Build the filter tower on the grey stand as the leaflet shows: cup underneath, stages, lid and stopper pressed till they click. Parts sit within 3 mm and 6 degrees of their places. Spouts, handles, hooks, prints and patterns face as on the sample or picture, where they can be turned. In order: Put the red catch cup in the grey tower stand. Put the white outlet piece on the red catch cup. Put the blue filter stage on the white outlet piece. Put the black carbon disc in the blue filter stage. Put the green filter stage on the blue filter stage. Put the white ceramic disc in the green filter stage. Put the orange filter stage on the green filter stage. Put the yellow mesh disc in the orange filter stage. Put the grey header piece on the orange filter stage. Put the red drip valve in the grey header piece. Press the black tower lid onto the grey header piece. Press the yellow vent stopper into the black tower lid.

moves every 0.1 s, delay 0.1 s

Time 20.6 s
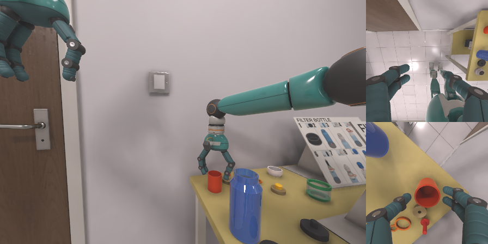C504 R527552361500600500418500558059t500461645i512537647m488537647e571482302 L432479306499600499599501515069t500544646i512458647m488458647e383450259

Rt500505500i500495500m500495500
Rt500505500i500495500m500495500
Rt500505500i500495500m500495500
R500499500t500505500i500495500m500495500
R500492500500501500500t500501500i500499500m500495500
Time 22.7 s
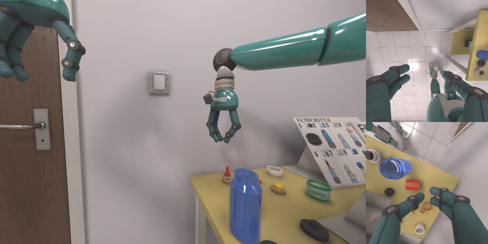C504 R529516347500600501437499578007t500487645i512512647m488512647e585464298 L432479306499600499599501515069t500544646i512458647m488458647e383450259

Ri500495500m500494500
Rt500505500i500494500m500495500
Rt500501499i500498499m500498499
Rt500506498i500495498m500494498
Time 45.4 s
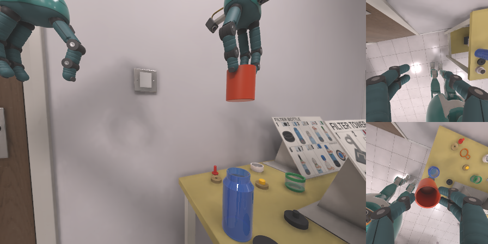C504 R525475312500600500573500568044t500469645i512530646m488530646e592434285 L432479306499600499599501515069t500544646i512458647m488458647e383450259

B503492498
B502493498
B502493498
B502494498
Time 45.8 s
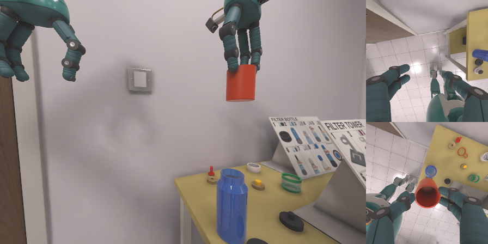C504 R525475312500600500573500568044t500469645i512530646m488530646e592434285 L432479306499600499599501515069t500544646i512458647m488458647e383450259

B502495499
B502495499
B501496499
B501497499
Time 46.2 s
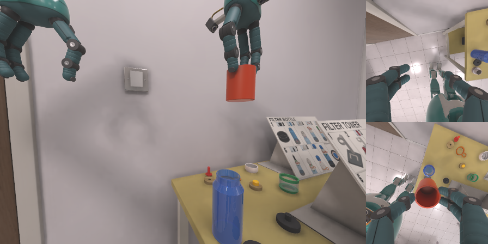C504 R525475312500600500573500568044t500469645i512530646m488530646e592434285 L432479306499600499599501515069t500544646i512458647m488458647e383450259

hold
B501499500
hold
hold
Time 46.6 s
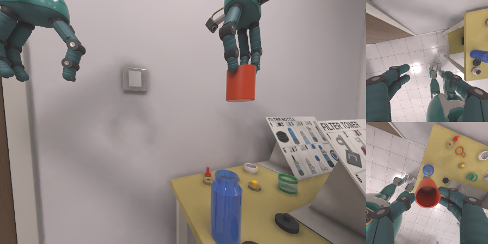C504 R525475312500600500573500568044t500469645i512530646m488530646e592434285 L432479306499600499599501515069t500544646i512458647m488458647e383450259

hold
hold
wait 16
B499497500
B497493499
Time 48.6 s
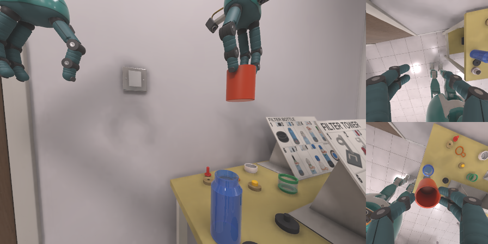C504 R525475312500600500573500568044t500469645i512530646m488530646e593434285 L432479306499600499599501515069t500544646i512458647m488458647e384450259

B494488499
B492484499
B490480498
B489477497
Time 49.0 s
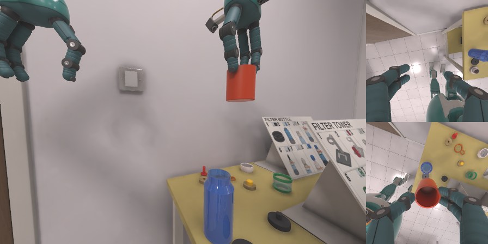C504 R525475312500600500573500568044t500469645i512530646m488530646e594434285 L432479306499600499599501515069t500544646i512458647m488458647e385450259

B488474497
B486470498
B485468497
B484466497
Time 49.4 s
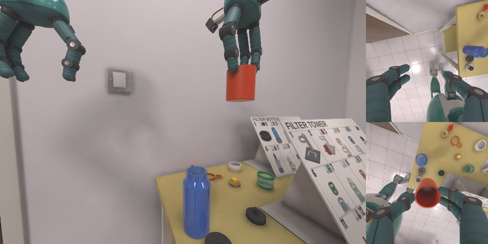C504 R525475312500600500573500568044t500469645i512530646m488530646e595434284 L432479306499600499599501515069t500544646i512458647m488458647e385450259

B483465497
B483464497
B483463496
B483463496
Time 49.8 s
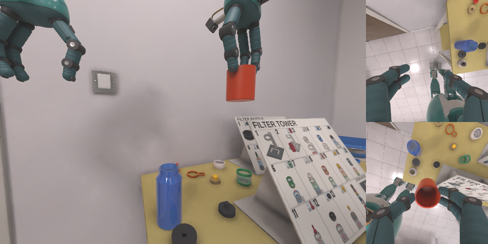C504 R525475312500600500573500568044t500469645i512530646m488530646e595434285 L432479306499600499599501515069t500544646i512458647m488458647e386450259

B483464497
B483465497
B484467497
B485469497
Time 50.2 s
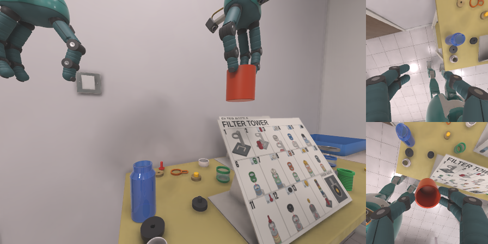C504 R525475312500600500573500568044t500469645i512530646m488530646e594434285 L432479306499600499599501515069t500544646i512458647m488458647e385450259

B486472497
B488474497
B490478498
B491482498
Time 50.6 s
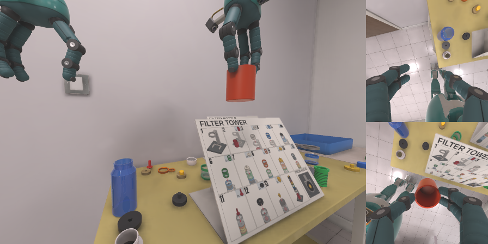C504 R525475312500600500573500568044t500469645i512530646m488530646e593434285 L432479306499600499599501515069t500544646i512458647m488458647e384450259

B493485499
B495489499
B497494499
hold
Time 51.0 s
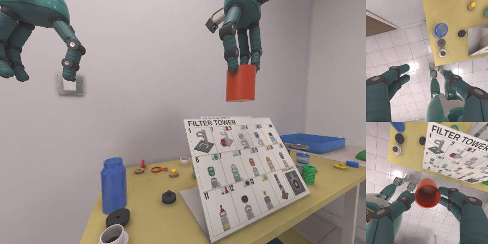C504 R525475312500600500573500568044t500469645i512530646m488530646e592434285 L432479306499600499599501515069t500544646i512458647m488458647e383450259

B502498500
B505495499
B507491497
B509488496
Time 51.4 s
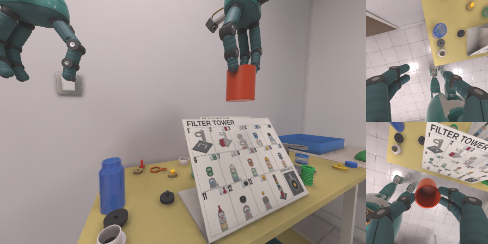C504 R525475312500600500573500568044t500469645i512530646m488530646e593434286 L432479306499600500599501515069t500544646i512458647m488458647e384450260

B511485495
B514482495
B517480494
B519477493
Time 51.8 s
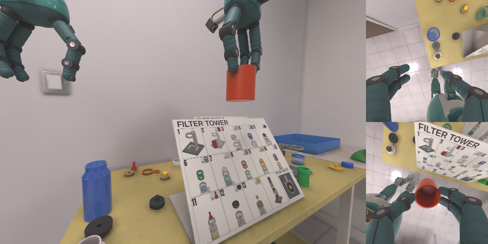C503 R525475312500600500573500568044t500469645i512530646m488530646e594434287 L432479306499600500599501515069t500544646i512458647m488458647e384450261

B520474492
B522472491
B523470490
B525468490
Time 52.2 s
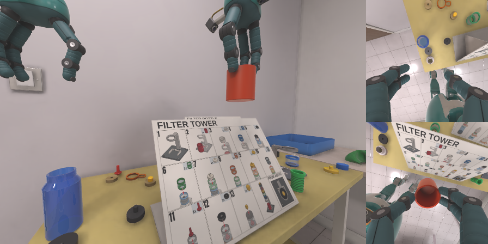C504 R525475312500600500573500568044t500469645i512530646m488530646e594434287 L432479306499600500599501515069t500544646i512458647m488458647e385450262

B527467489
B528465489
B529463489
B530462488
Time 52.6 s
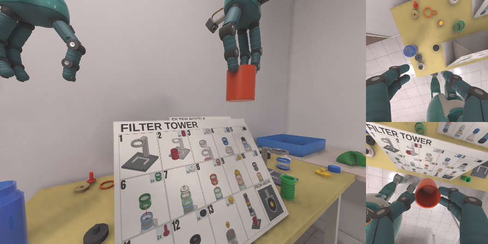C504 R525475312500600500573500568044t500469645i512530646m488530646e595434287 L432479306499600499599501515069t500544646i512458647m488458647e385450262

B530462488
B531462488
B531462488
B531461487
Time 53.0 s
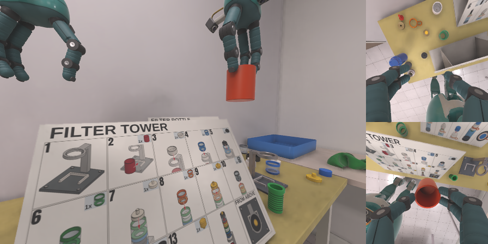C504 R525475312500600500573500568044t500469645i512530646m488530646e595434287 L432479306499600499599501515069t500544646i512458647m488458647e385450262

B530461488
B529462488
B529463488
B528464489
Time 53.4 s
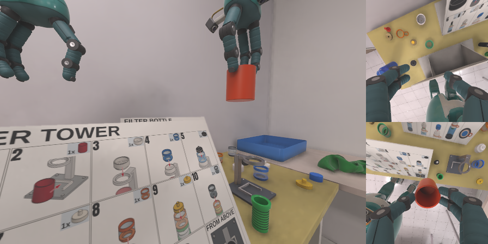C504 R525475312500600500573500568044t500469645i512530646m488530646e594434287 L432479306499600499599501515069t500544646i512458647m488458647e385450262

B527466490
B526468490
B525469490
B523471491
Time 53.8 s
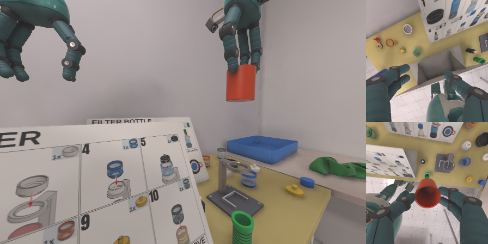C504 R525475312500600500573500568044t500469645i512530646m488530646e594434286 L432479306499600499599501515069t500544646i512458647m488458647e385450261

B521474492
B519477492
B517479493
B515481494
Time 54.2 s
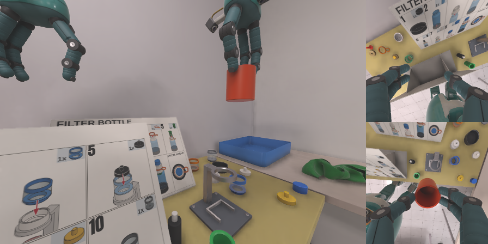C504 R525475312500600500573500568044t500469645i512530646m488530646e593434286 L432479306499600499599501515069t500544646i512458647m488458647e384450261

B512484495
B510488496
B507491497
B505494498
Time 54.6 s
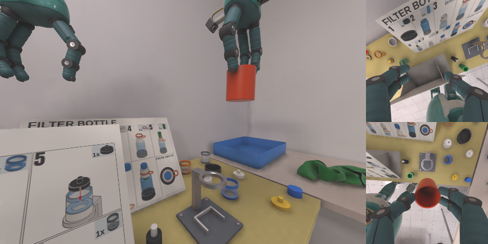C504 R525475312500600500573500568044t500469645i512530646m488530646e592434285 L432479306499600499599501515069t500544646i512458647m488458647e383450260

B503497499
hold
hold
hold
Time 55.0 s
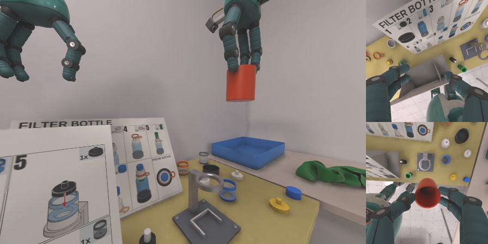C504 R525475312500600500573500568044t500469645i512530646m488530646e592434285 L432479306499600499599501515069t500544646i512458647m488458647e383450259

hold
hold
R500509499 L493502500500501500500e496496494
R499519498500501500500 L484506500500502500500e491493487
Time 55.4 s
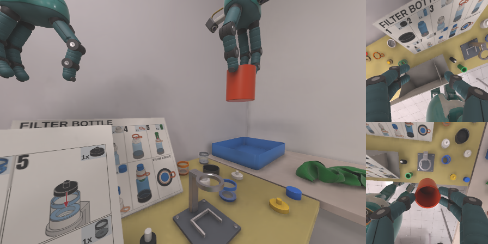C504 R525475312500600500573500568044t500469645i512530646m488530646e592434285 L432479306499600499599501514069t500544646i512458647m488458647e382449258

R498532496500502500500 L473512501500504500500e485493479
R498544495500502500500 L464518501500506500500e482493473
R498551495500502500500 L459521501501507500500e481500473
R497552495500503500500 L457523501501507500500e482506475
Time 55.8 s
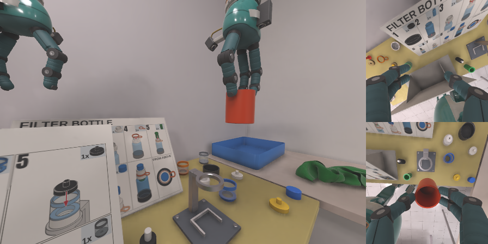C504 R524492310500600500575500566044t500469645i512530646m488530646e595441287 L419485306499600499600501507069t500544646i512458647m488458647e375447248

R498553495500503500500 L455526501500507500500
R498545496500502501500 L456522502500507500500
R499535496 L457525501500507500500
R499523498500501500500 L456524501500507500500
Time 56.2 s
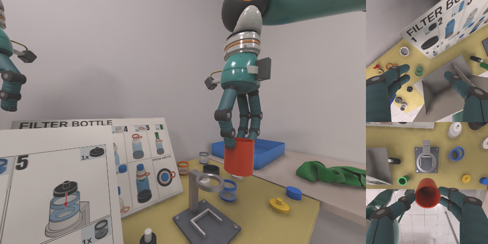C504 R523513308500600499577501564044t500469645i512530646m488530646e595449290 L400496307499600499600501496069t500544646i512458647m488458647e369452239

R499510499 L457524501500507500500
L458527501501507500500
L463533500501507500500
L470538500500507501500
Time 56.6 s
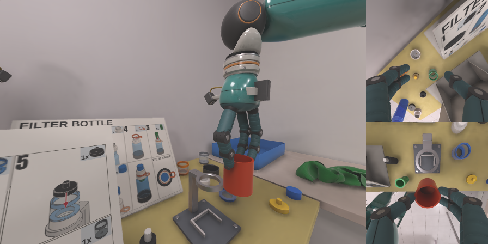C504 R523517307500600500578500563044t500469645i512530646m488530646e595450291 L381508307500600500599500486069t500544646i512458647m488458647e366456234

L477543501500507501500
L483546501501507500500
L488548500501507500500
R500500500 L491548500500507500500
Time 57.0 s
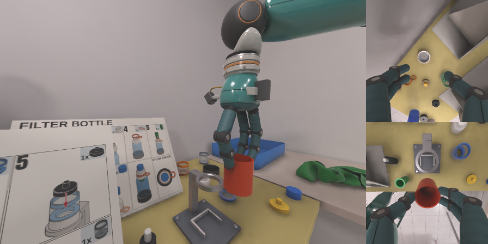C504 R523517307500600500578500563044t500469645i512530646m488530646e595450291 L371527307500600500597500475069t500544646i512458647m488458647e364463233

L495546501500507500500
L497541501500506501500
L499531500500505500500
L500519500501503500500
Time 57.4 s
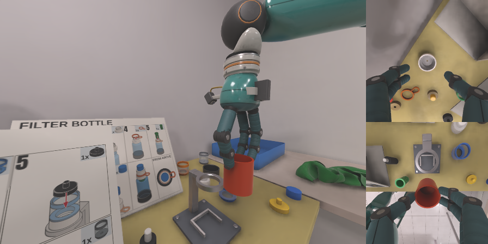C504 R523517307500600500578500563044t500469645i512530646m488530646e595450291 L369547307500600499594500465069t500544646i512458647m488458647e364470235

L500508500
L500502500
L500500500
hold
R500501500
R500508501
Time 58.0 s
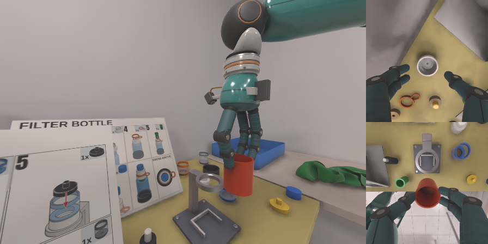C504 R523518307500600500578500563044t500469645i512530646m488530646e595450291 L369550307500600500593500463069t500544646i512458647m488458647e364471235

R501517502
R501529502
R501538501e498516505
R500544500e497519506
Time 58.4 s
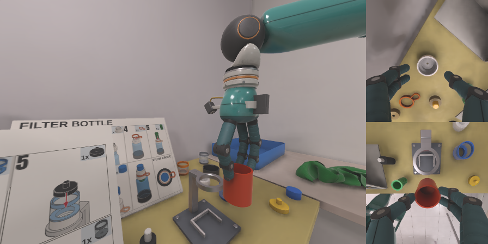C504 R523527308500600499578500563044t500469645i512530646m488530646e594456293 L369550307500600500593500463069t500544646i512458647m488458647e364471235

R498544501e495522507
R494538507e491521508
R490529514e486517509
R486518517
